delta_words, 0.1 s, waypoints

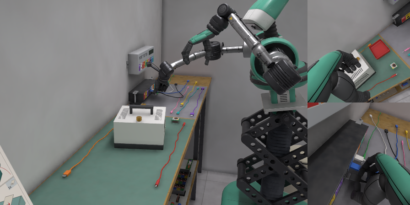R 9 509 1768, -38 92 8, 23 1 97, 7, tips 18 31 107, 18 61 109, 6 45 64, -10 43 56, -22 42 52. L 181 230 1287, 0 100 0, 97 0 -26, 61, tips 15 -9 125, 21 -85 126, 4 -85 125, -12 -86 122, -27 -87 110. Base. Camera 538, 0 30 95, 100 -1 0

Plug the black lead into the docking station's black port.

R left 3 down 2 away 1 tipaway 0 close 7t500504499i501493497m500500501r500499501l500500500 L right 0 open 1t500500500i500501500m500500500r500500500l500500500 B500500500
